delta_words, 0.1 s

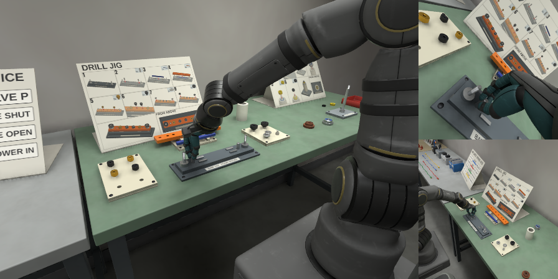R -45 325 560, 0 100 0, -52 0 85, 3, tips 13 33 104, 20 47 105, 5 48 105. Base. Camera 369, 0 44 90, 100 0 0

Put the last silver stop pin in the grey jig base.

R down 4 near 1 close 3t501506498i499496499m500497499 B500500500
